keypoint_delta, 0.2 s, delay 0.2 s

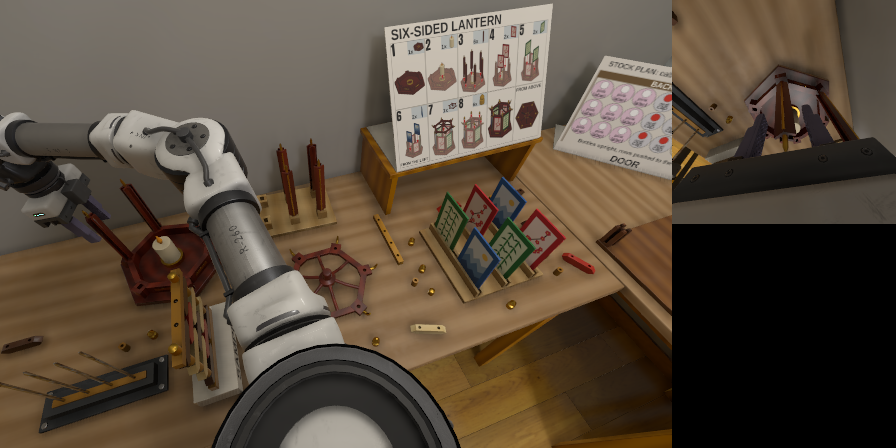R -493 512 395, 14 99 2, -11 0 99, 49. Base. Head 0 52. Camera 679, 0 79 62, 100 0 0

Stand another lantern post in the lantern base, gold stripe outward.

R509456506502499500496500500 B500500500 E500499
